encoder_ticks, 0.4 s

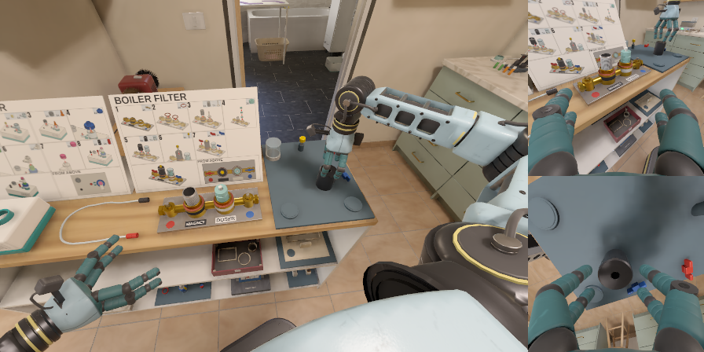R joints 67 84 -68 108 -93 90 -115, 415 -414 102, -1 0 -100, 75 -66 0, 61, tips 19 -39 131, 19 39 131, -19 39 131, -19 -39 131. L joints -28 17 15 135 83 -66 30, 380 145 99, 50 -81 -31, -85 -52 0, 112, tips 19 66 131, 19 -66 131, -19 -66 131, -19 66 131. Torso joints 699. Base. Head -27 49. Camera 122 -36 546, 59 -30 -75, -45 -89 0
2814,3005,1270,3274,995,3073,737,61,19,-39,131,19,39,131,-19,39,131,-19,-39,131,1730,2242,2218,3582,2991,1292,2394,112,19,66,131,19,-66,131,-19,-66,131,-19,66,131,699,0,0,2048,1742,2603

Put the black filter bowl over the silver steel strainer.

2814,3003,1270,3277,994,3074,742,62,19,-39,131,19,39,131,-19,38,131,-19,-38,131,1730,2242,2218,3582,2991,1292,2394,112,19,66,131,19,-66,131,-19,-66,131,-19,66,131,699,0,0,2048,1742,2603
